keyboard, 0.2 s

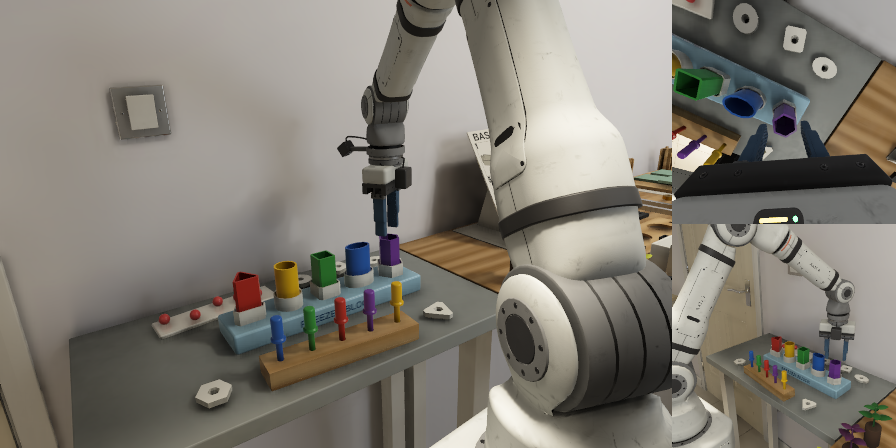R 82 274 826, 0 100 0, 49 0 87, 47. Base. Camera 409, -2 31 95, 100 6 0

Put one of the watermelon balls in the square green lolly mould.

> a17 r10 s2 x19
